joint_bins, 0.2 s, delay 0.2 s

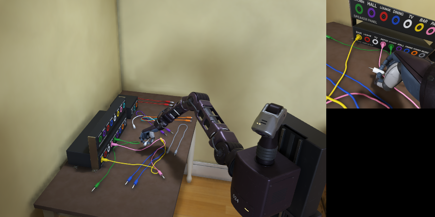R joints 21 112 -94 69 43 37 110, 203 -682 67, 33 29 -90, 66 -75 0, 2, tips 14 28 91, 15 47 92, 5 38 53, -8 36 47, -18 35 43. Torso joints 578. Base. Camera 738 600 1054, -39 -78 -48, -90 44 1

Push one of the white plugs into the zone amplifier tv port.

128 128 128 129 128 127 128 0 128 128 128 128 128 128 128 128 128 128 128 128 128 128 128 128 128 128 128
